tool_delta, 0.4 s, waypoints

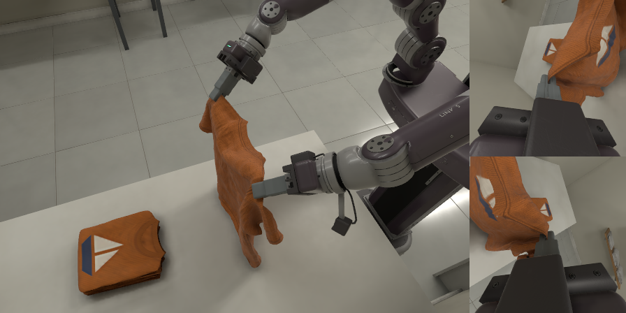R -42 498 530, -58 57 -58, -66 -75 -6, 2. L 50 499 276, -81 57 9, 56 74 38, 3. Base. Camera 1732, 0 82 58, 100 0 0

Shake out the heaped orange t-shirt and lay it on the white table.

R541556416499500500498 L540444417501499500499 B500500500
